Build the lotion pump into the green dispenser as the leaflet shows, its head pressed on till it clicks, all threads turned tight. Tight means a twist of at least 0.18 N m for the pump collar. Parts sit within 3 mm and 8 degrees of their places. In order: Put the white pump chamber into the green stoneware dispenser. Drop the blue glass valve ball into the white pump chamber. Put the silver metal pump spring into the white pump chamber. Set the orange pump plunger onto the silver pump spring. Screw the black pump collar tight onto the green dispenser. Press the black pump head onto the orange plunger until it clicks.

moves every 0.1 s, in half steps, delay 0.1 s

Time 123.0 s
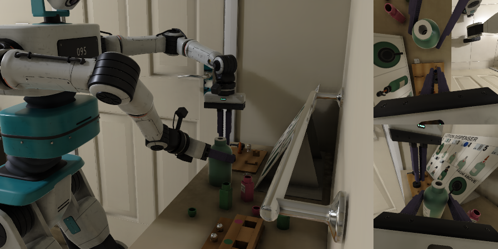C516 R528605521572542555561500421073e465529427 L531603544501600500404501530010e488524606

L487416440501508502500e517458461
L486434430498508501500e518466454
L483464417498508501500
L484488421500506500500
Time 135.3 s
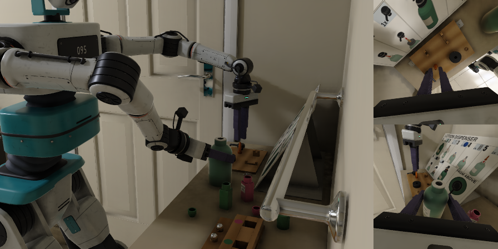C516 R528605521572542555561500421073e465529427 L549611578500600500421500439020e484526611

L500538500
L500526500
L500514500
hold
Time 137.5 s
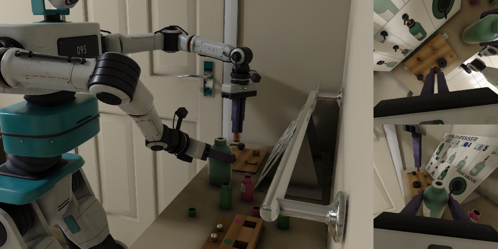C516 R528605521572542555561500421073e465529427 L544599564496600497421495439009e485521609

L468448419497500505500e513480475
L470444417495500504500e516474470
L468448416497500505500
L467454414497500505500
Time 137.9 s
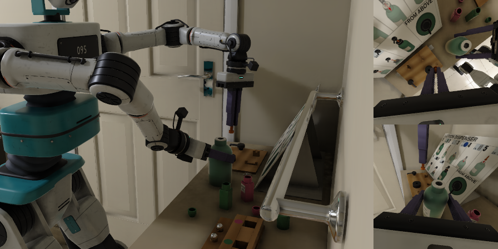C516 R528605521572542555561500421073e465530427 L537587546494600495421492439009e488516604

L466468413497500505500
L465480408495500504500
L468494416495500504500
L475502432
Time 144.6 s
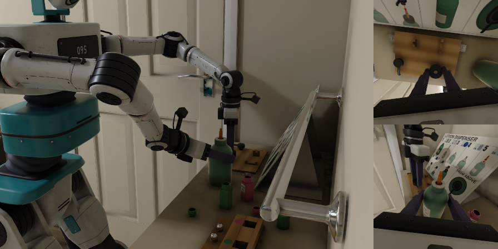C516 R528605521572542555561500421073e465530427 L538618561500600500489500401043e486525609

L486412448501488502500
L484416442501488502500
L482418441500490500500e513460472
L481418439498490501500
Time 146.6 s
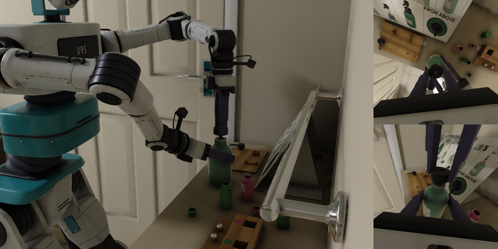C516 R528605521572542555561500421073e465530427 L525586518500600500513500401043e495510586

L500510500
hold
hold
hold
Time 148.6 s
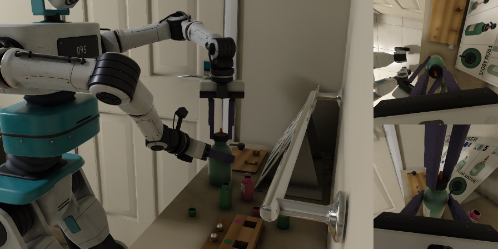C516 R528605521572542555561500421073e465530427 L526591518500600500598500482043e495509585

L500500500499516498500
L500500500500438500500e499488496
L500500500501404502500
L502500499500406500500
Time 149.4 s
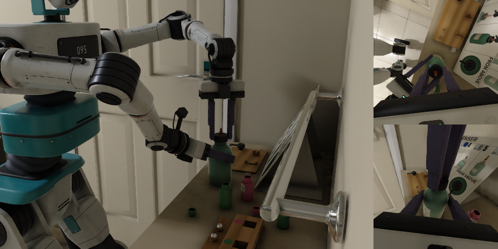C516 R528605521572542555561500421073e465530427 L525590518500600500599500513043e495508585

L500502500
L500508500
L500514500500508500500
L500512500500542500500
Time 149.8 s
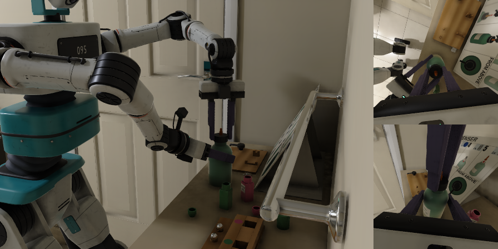C516 R528605521572542555561500421073e465530427 L525591518500600500599500513043e495509585

L502506499500580500500
L502506499500598500500
L502506499500602500500
L500506500500604500500e500504503
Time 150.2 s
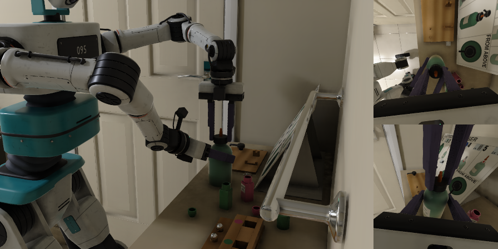C516 R528605521572542555561500421073e465530427 L525592518500600500593500464043e495510586

L502506499500604500500
L502506499500602500500
L502506499500602500500
L500506500500602500500
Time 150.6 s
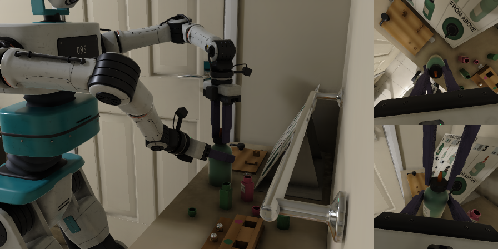C516 R528605521572542555561500421073e465530427 L525592518500600500542500409043e495512586

L502506499500602500500
L502506499498602501500
L502506499498604501500e500506503
L500506500500604500500
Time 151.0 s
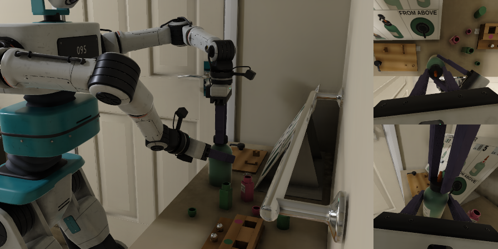C516 R528605521572542555561500421073e465530427 L525592518500600500477500403043e496514586

L502506499500602500500
L502506499500602500500
L502506499500602500500
L500506500500602500500e500504503
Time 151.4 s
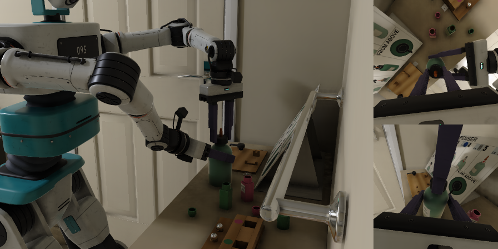C516 R528605521572542555561500421073e465530427 L525592518500600500411500455043e496515587

L500506500500604500500
L500506500500604500500
L502506499500602500500
L502506499500602500500
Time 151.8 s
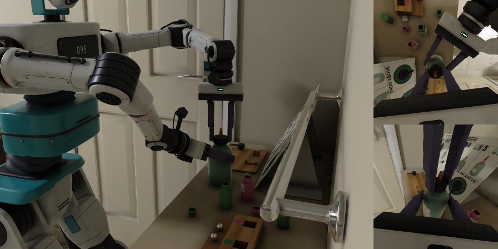C516 R528605521572542555561500421073e465530427 L525592518500600500405500530043e496516587

L500506500500602500500
L500504500500602500500e500500500
L500504500500604500500
L500504500500604500500
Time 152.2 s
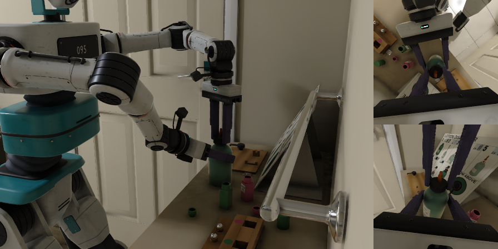C516 R528605521572542555561500421073e465530427 L525592518500600500451500587043e496517587

L500504500500602500500
L500504500500602500500
L500504500500602500500
L502504499500602500500e500502500
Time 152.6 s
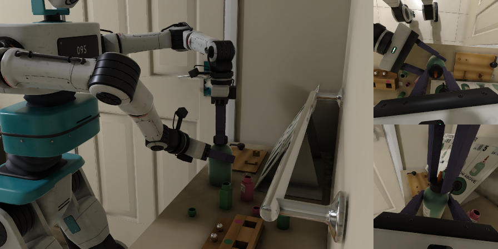C516 R528605521572542555561500421073e465530427 L525592518500600500527500596043e496519587

L502504499500594500500
L500504500500560500500
hold
hold
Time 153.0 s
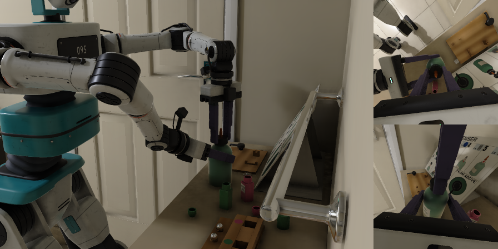C516 R528605521572542555561500421073e465530427 L525592518500600500578500562043e496519587

hold
L502504499500500500510
hold
hold
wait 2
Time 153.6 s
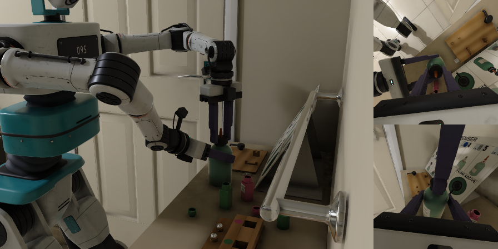C516 R528605521572542555561500421073e465530427 L525593518500600500579500561050e496519587

hold
L501500502500478500500
L501500502500438500500
L501498502500410500500
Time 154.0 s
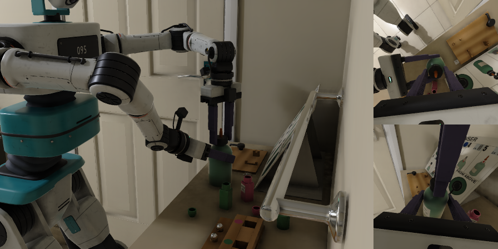C516 R528605521572542555561500421073e465530427 L525593518500600500571500571053e496519587

L500498500500402500500e500490497
L500498500500400500500
L500498500500400500500
L500500500500400500500
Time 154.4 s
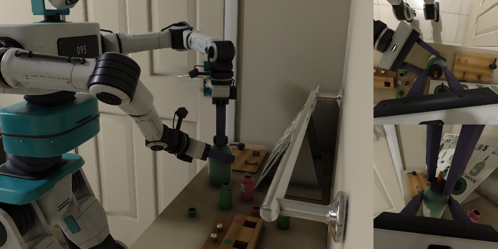C516 R528605521572542555561500421073e465530427 L525592518500600500504500600053e496518587

L500500500498400501500
L502500499498402501500e500492497
L503500500500402500500
L500500500500400500500
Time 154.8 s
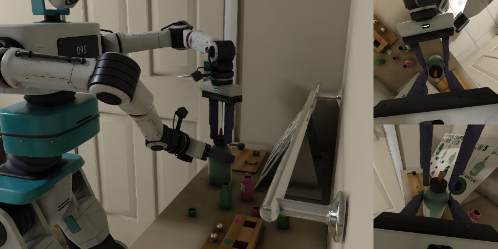C516 R528605521572542555561500421073e465530427 L526592518500600500435500576053e496517587

L500500500500400500500
L500500500500400500500
L500502500500402500500
L500502500500402500500e499488498
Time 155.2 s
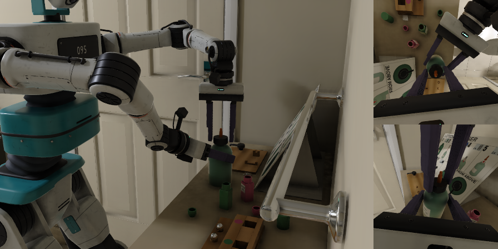C516 R528605521572542555561500421073e465530427 L525592518500600500402500519053e496516587

L501500502500400500500
L502500499500400500500
L502500499500400500500
L500500500500402500500
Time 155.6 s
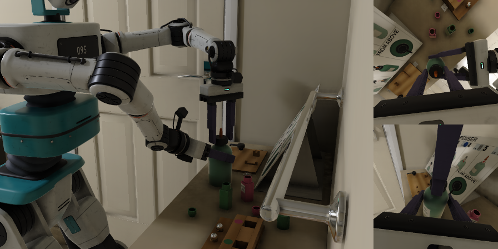C516 R528605521572542555561500421073e465530427 L526592518500600500421500439053e496515587

L500500500500402500500
L500502500500400500500
L500502500500400500500e499488498
L500500500500424500500
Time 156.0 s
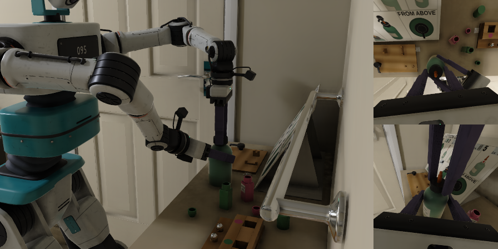C516 R528605521572542555561500421073e465530427 L526593518500600500484500401053e495514586

L500500500500464500500
hold
hold
L501500502500500500460
L501500502500500500460
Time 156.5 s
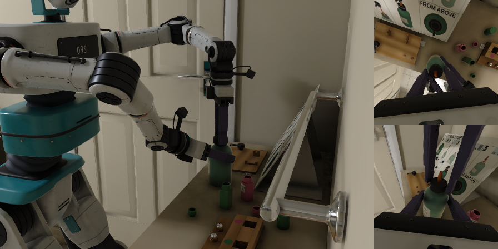C516 R528605521572542555561500421073e465530427 L525592518500600500509500400053e495512586

L502500499500500500460
L502500499500500500460
L500500500500500500490
L500500500500500500490
L500500500500508500490
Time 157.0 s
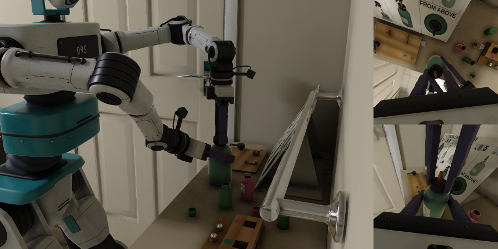C516 R528605521572542555561500421073e465530427 L525592518500600500509500400043e495513586

L500500500500544500500
L500500500500584500500
L500500500500602500500
L500500500500604500500
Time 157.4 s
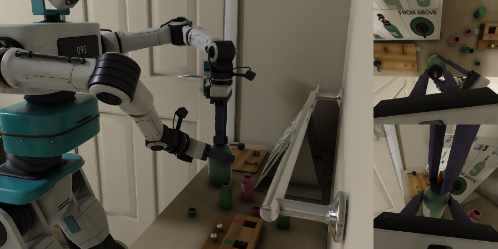C516 R528605521572542555561500421073e465530427 L525593518500600500467500406043e495514586

L500500500500604500500
L501500502500604500500e500500500
L501500502500606500500
L501500502500606500500
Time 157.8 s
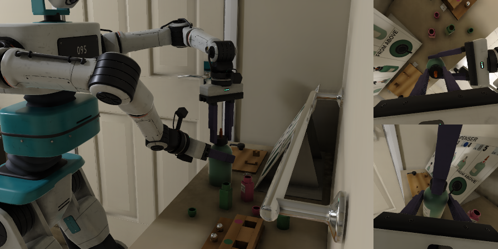C516 R528605521572542555561500421073e465529427 L525593518500600500410500457043e496515587

L501500502500604500500
L501500502500604500500
L503500500500606500500
L503500500500606500500e500500500
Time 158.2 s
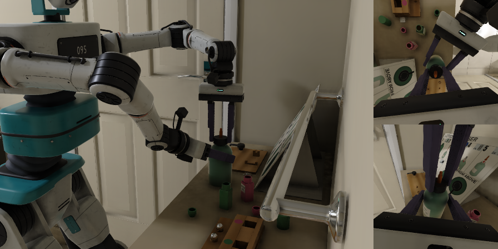C516 R528605521572542555561500421073e465529427 L525593518500600500406500535043e496517587

L503500500500604500500
L503500500499604498500
L503500500499604498500
L503500500500606500500
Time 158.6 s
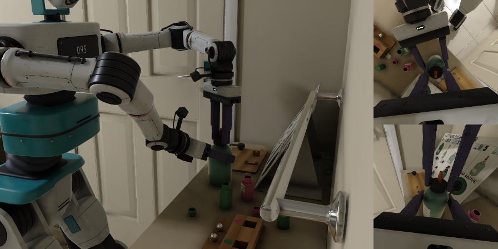C516 R528605521572542555561500421073e465529427 L525593518500600500459500591043e496518587

L503500500500606500500
L503500500500604500500e500500500
L503500500499604498500
L502500499500600500500
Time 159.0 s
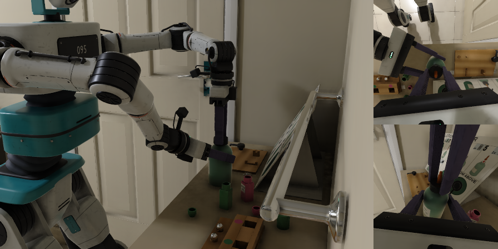C516 R528605521572542555561500421073e465529427 L525593519500600500536500593043e496519587

L502500499500580500500
L500500500500558500500
L500500500500532500500
hold
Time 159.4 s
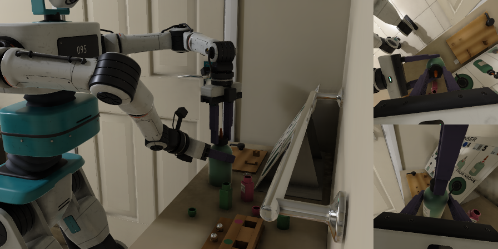C516 R528605521573542554560500420073e465530427 L525593518500600500578500563043e496519587

hold
L500500500500504500510
hold
hold
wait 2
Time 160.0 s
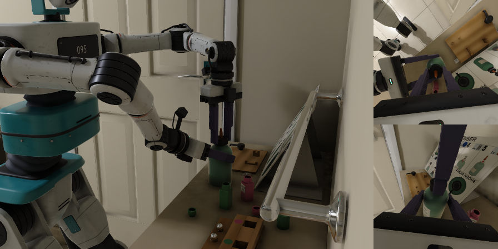C516 R528605521573542554560500420073e465530427 L525593518500600500579500561049e496520587

hold
hold
hold
L500476500500492500500
L503448503500484500500
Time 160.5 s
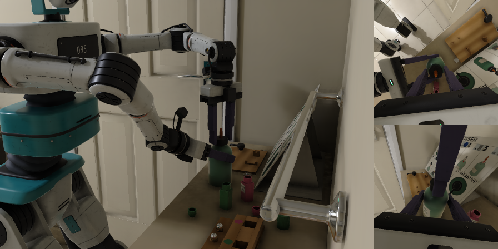C516 R528605521572542555561500421073e465530427 L525593518500600500580500560053e496520587

L508428515500478500500e492462509
L512426532500474500500
L522454561500474500500
L532490584500476500500
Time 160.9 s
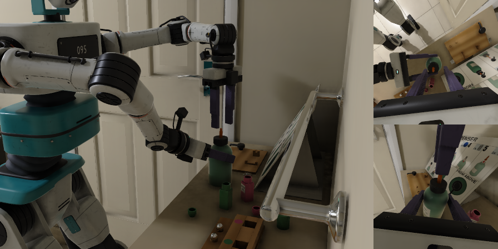C516 R528605521572542555561500421073e465530427 L527579522500600500569500572053e494513590

L534518593500474500500
L534532593501470502500
L534540590501470502500
L534546587500472500500
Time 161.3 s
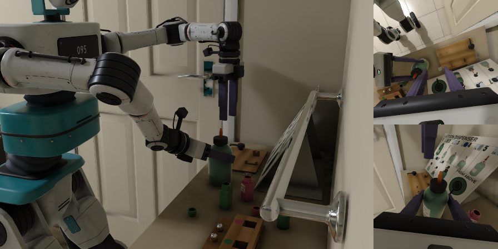C516 R528605521572542555561500421073e465530427 L534581541500600500553500585053e489515602

L533548586500474500500e478518538
L533548586500474500500e481514530
L534546587502474499500
L534546587502474499500
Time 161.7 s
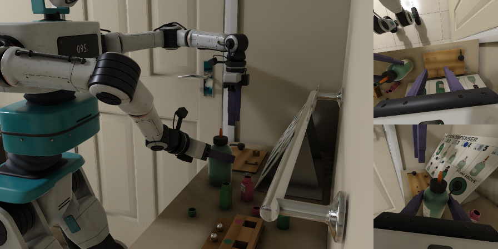C516 R528605521572542555561500421073e465530427 L541591560499600499534501594053e485519610

L533546586502474499500
L533548586502472499500
L529554578500470500500
L523562565500470500500
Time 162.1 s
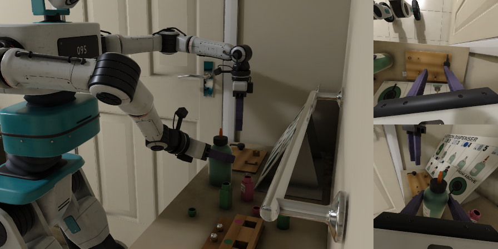C516 R528605521572542555561500421073e465530427 L549601579500600500514500599053e483524613

L516564539502476499500
L509554516502486499500
L503532503
hold
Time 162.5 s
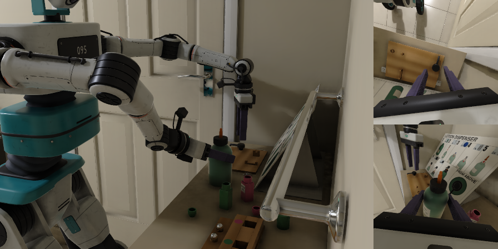C516 R528605521572542555561500421073e465530427 L552614589499600500497500600053e483529612

hold
hold
L502518499500500500491
L502536499
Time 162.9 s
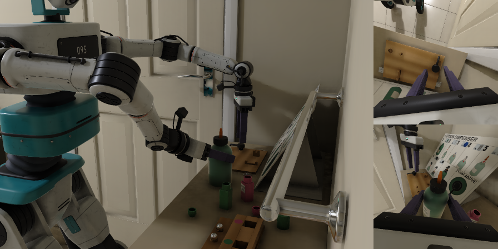C516 R528605521572542555561500421073e465530427 L552615589500600500497500600053e483530612

L500538500
L501526502
L500514500
hold
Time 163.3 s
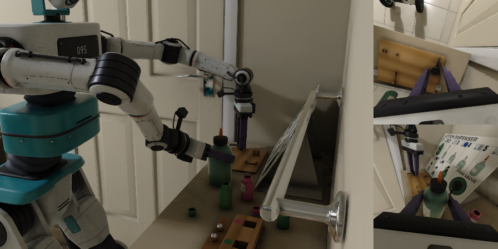C516 R528605521572542555561500421073e465530427 L552622589499600500497500600044e484533611

hold
hold
L500500500500498500460
L500500500500500500460
L501500502500500500460
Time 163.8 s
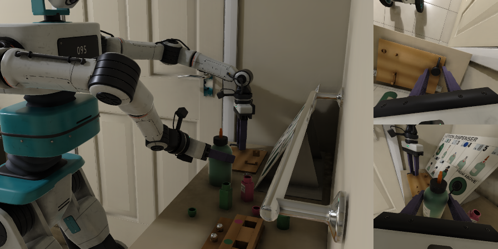C516 R528605521572542555561500421073e465530427 L552623589500600500496500600044e484533611

L501500502500500500470
L502496499
L500474497
L498450491e495474510
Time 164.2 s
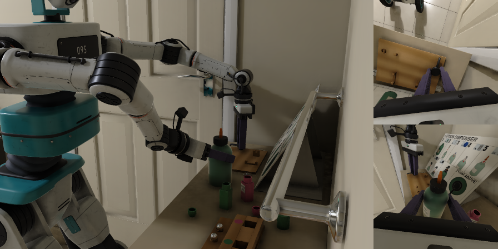C516 R528605521572542555561500421073e465530427 L552622589500600500496500600029e484533611

L489434470500502500500e494464511
L478432445
L473436427
L470440420500502500500
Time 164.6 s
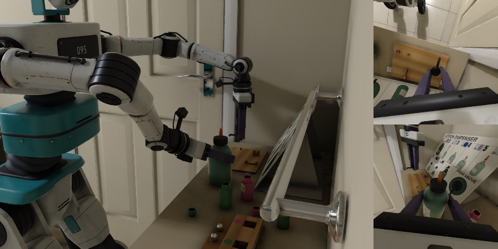C516 R528605521572542555561500421073e465530427 L550609582500600500497500600029e483526613

L470442417
L470444417498502501500
L470444417
L470444417500502503500
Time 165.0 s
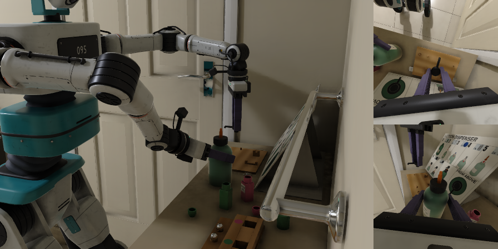C516 R528605521572542555561500421073e465530427 L543596564501600500498500600029e484522611

L468444416e519472467
L470444417498502501500e521466460
L468448416498504501500e520472459
L469456413e523478450
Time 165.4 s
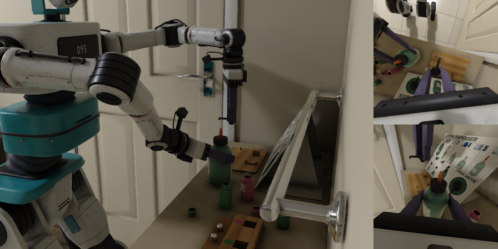C516 R528605521572542555561500421073e465530427 L536583546500600500500500600029e488515604

L466470407500502500500
L466486407
L471498422
L478504442498502501500
